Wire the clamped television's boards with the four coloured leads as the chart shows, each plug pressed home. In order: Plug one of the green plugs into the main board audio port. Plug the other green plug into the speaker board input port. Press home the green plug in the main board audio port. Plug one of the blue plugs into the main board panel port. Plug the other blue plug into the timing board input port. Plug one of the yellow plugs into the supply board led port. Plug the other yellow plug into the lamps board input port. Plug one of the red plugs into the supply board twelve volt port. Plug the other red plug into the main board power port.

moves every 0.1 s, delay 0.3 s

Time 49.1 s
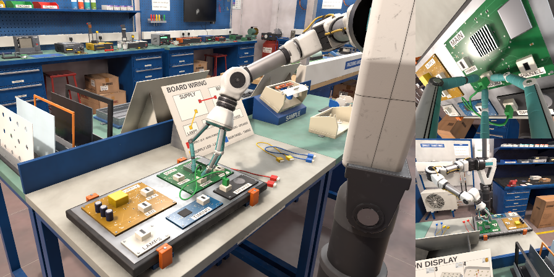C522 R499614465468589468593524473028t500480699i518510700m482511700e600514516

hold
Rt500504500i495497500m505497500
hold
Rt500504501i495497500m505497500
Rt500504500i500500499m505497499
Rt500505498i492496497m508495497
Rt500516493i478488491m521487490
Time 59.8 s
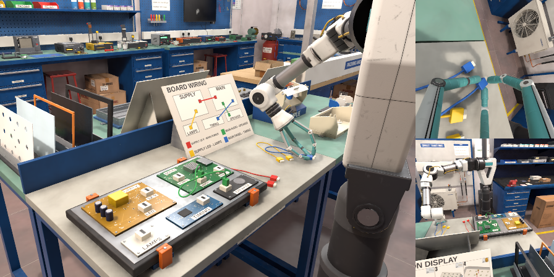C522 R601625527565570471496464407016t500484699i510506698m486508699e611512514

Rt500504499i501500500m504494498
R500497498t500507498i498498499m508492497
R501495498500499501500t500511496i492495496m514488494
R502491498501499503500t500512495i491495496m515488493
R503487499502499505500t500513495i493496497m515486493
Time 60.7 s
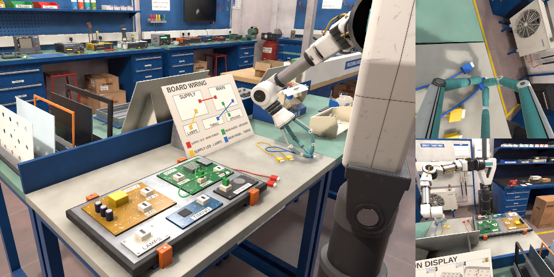C522 R602623527563572472498465406007t500486698i502501694m488509699e615511514

R509457501507497516500
R509452502508496518500i489494495m523478487e565493463
R510447502508496520500e569497455
R510442503509496523500e568503448
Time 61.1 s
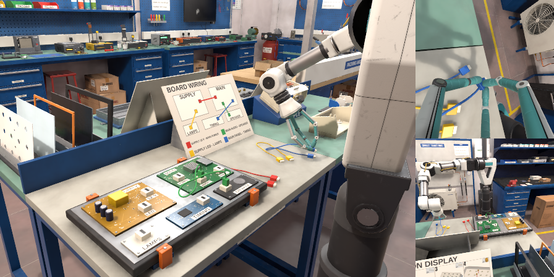C522 R603615528554581477504470405006t500487698i501500694m488509699e630506509

R511438503509495525500t500523491i486492493m526476485
R511436504509495526500t500526489i482490491m530473482
R511435505509495526500t500528488i479488489m533471480e548511443
R511435506508495527500e540515446
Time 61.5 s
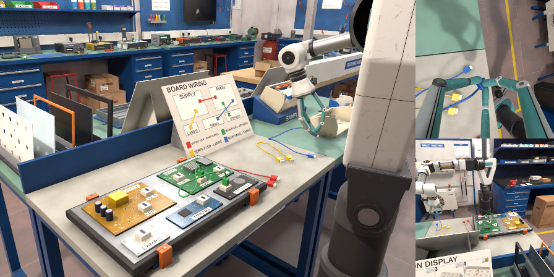C522 R605597530532594488516483403006t500487698i501500694m488509699e658505491

R511436506508495527500i480489489m533471479e531519452
R511438505508494527500e525520456
R509438505507494527500e518521464
R505439504507495526500e511519474
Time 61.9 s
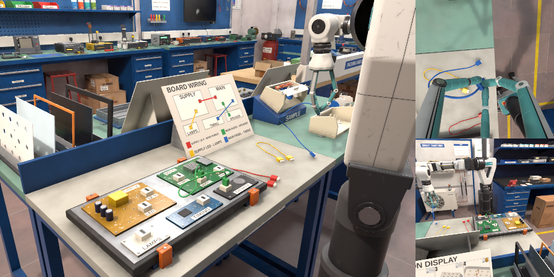C522 R606579533507600498523496403005t500487698i500500694m488508699e670507476

R499440503506495524500t500525490i484491492m529472482e504519486
R493442501505495522500t500524490i486492493m527473483e500518494
R487444498504495520500t500520493i491495497m522475487
R480448496503495518500
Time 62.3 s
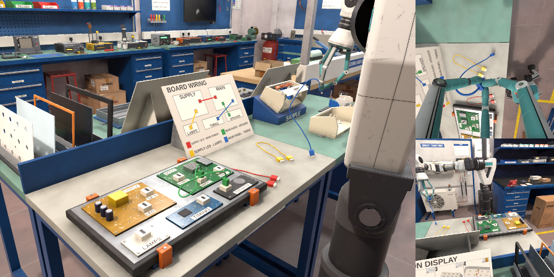C522 R607559535476597505528512405005t500487698i500500694m488508699e678514463

R473451493502496516500i492496496m523475486
R466455491502496514500e492504515
R458460488502496512500e490504518
R450465485501496509500e488503522
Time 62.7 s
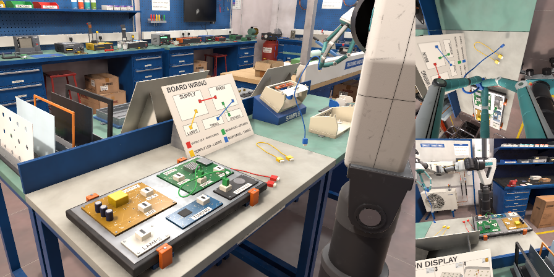C522 R603541535453588508529523407006t500486699i500500694m487508699e678518461

R443470482501496507500
R436475480500496506500
R432480479500496505500t499521492i493497497m523475486
R429483478500496504500e480491532
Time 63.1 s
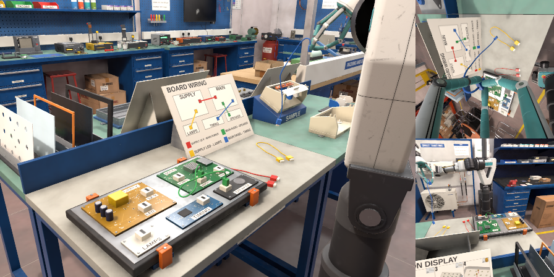C522 R590527532441581507530529409006t500486699i500500694m487508699e675519466

R427487478500497504500e479491532
R425490478501497504500e475491534
R423494479500497504500e471487536
R422495479500496504500e468486537
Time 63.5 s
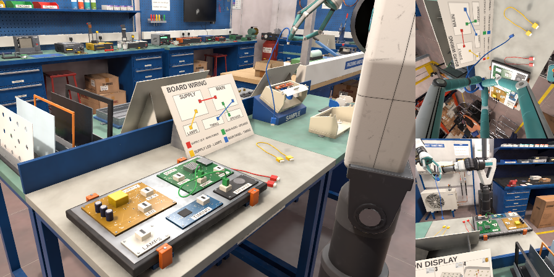C522 R569519525437577504532531410006t500486699i500500694m487508699e670516476

R420497479500496504500t499522491i494497498m523474485
R419498480501496504500
R419500480500497504500t499525490i491495496m527472483
R419501481500497504500t499528488i487493494m531470480
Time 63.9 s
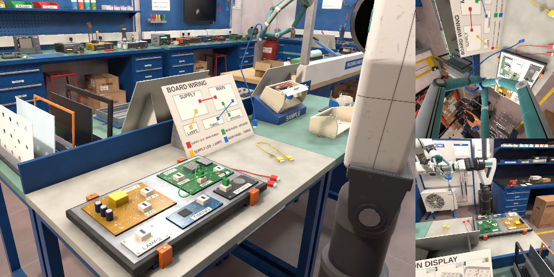C522 R544517518434575502534532412006t500486699i500500694m487508699e660512488

R419502482500497504500t499530486i484492492m534468477
R418503482500496504500
R417505482500496504500t499528489i485492493m532469479
R417506483501497504500t499527489
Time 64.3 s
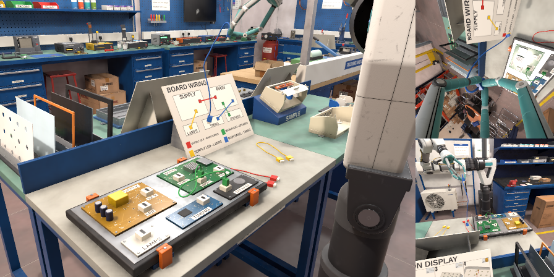C522 R518517512431573499536534413006t500487698i500500694m488508699e646505500

R416508484501497504500e435486521
R416508484501497504500e435488518
R419512486500497504500e436489513
R423517487500497504500
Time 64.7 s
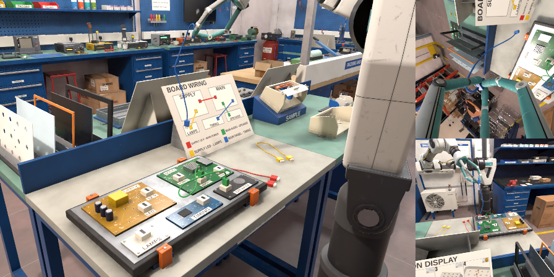C522 R491519506429570496539535415006t500487698i500500694m488508699e625499511

R429523488t499528488i487493493m532468478
R436529490500498503500
R446534491501498503500
R457538491501497502500
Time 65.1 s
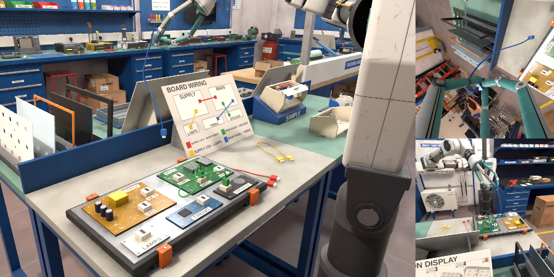C522 R463523501427568493541536416006t500487698i499500694m488508699e602495516

R470541491501496502500
R484544491500495500500t499525490i491495496m529470481
R498546491500494499500t499519493i498498499m523475486
R513548491500492498500t499519493i498498500
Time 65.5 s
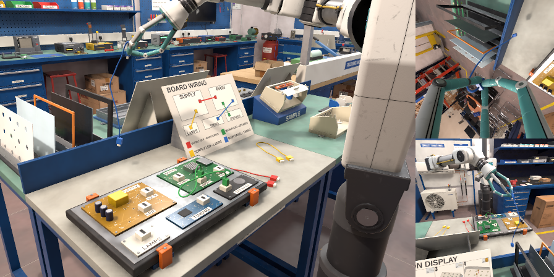C522 R442535498425566491543537418006t500487698i500500694m487508699e583498516

R526549490501490497500t499522492m526473484e519518501
R539550490502489496500t499522492e528517501
R548548488502487496500t499522492e536514500
R556547487502486495500t499522492
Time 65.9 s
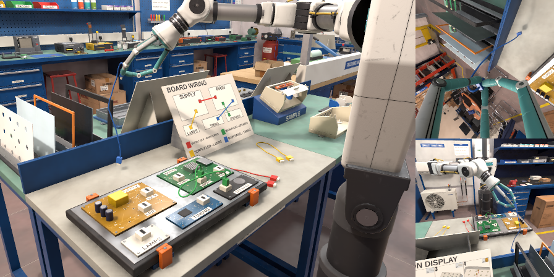C522 R441549495427567486548536420006t500487698i500500694m488508699e582503516

R563543486502484494500t499522492
R568541486503483493500t499522492
R571539485503482492500t499522491
R572538485503481492500t499522491
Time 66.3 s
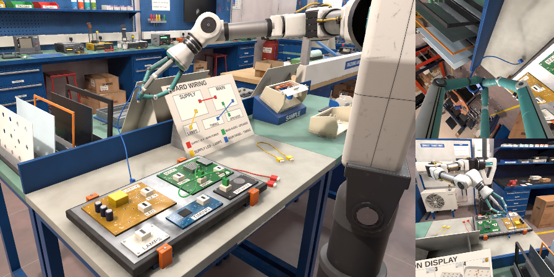C522 R455565492432570478560536429006t500487698i501500695m488508699e593507516

R569538486503482493500t499522492
R565539486504483494500t499522492
R559538487504484495500t499522492
R554537488504486495500t499522492
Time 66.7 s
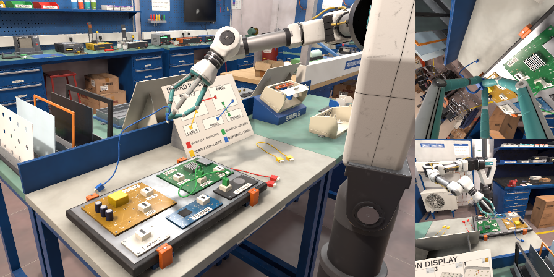C522 R478579488443576468576533443006t500487698i501500695m488508699e607509515

R547534490503488495500t499522492
R540531491503490496500t499522492
R533528493502491496500t499522491
R526524494502493497500t499522491
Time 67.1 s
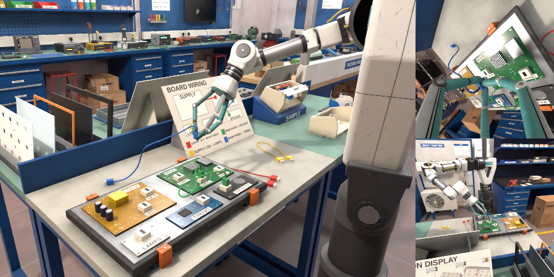C522 R499593484454581463586530459006t500487698i501500695m488508699e618508513

R520521495502494498500t499522492i497499499
R513517496t499522492
R508513497501498499500t499522492
R504509498t499522492
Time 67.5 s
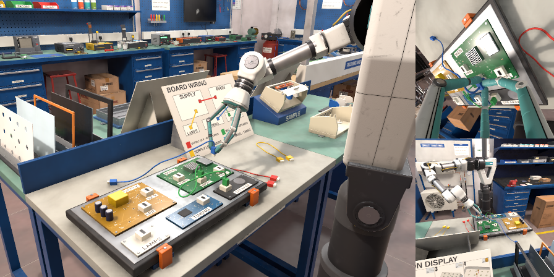C522 R512603482462584460591527470006t500487698i501500695m488508699e622508512

R501505499t499522492
Rt499522492
R500500498t499522492
Rt499522492
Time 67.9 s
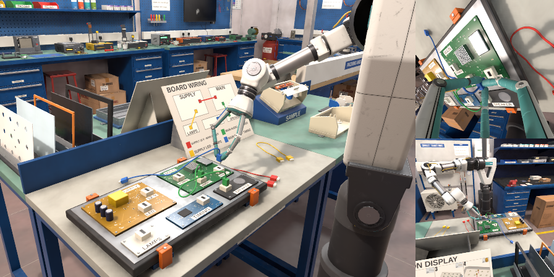C522 R515608481464584460593527473006t500487698i501500695m488508699e622508512

Rt499522492
Rt499522492
R501499499t499522492
R501503500499500501500t499522492
R501507501497500502500t499522492
R500508501t499522492
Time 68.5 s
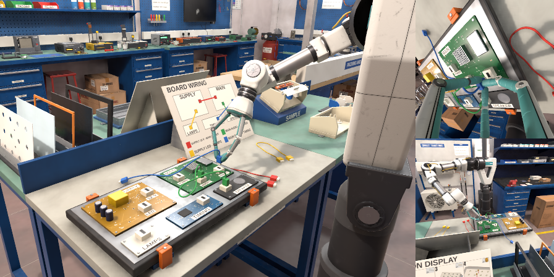C522 R515609481464585460593526473006t500487698i501500695m488508699e622509512

R500506501t499522492
R500504500t499522492
R501504499t499522492
R500504498t499522492
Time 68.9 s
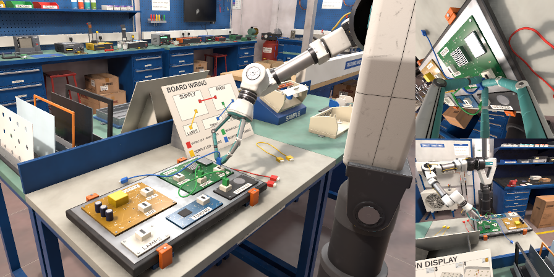C522 R515611482463583458592527472006t500487698i501500695m488508699e621509512

R500504498t499522491
R500503498t499524491i495498499m528472483
Rt499527489i492496497m531471480
Rt499529487i489494494m535469477
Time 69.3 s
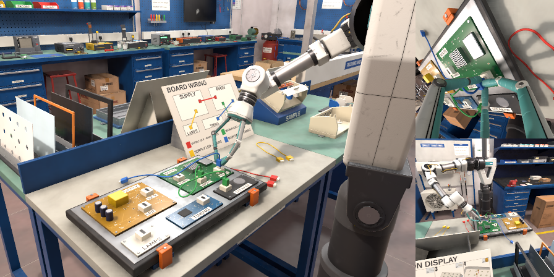C522 R515613482463583458592527472006t500487698i500500694m488508699e621510512

Rt499530487i487493494
Rt499528489m532469479
Rt499527489
R500502498t499527489
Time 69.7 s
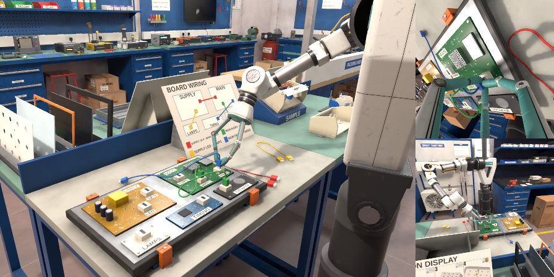C522 R515613482463583458592527472005t500487698i500500694m488508699e621510512

R500503498501500499500t499527489i488493495
R500505498t498527489
R499506497t498527489
R499507497501500499500t498527489i489494495
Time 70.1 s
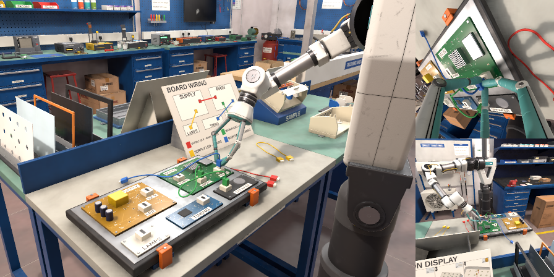C522 R515613482463583458592527472005t500487698i500500694m488508699e621510512

R499508497502500498500t498527489
R500508497t498528488m533469478
R499509497t498528489i490494496
R500507497501500499500t498528489
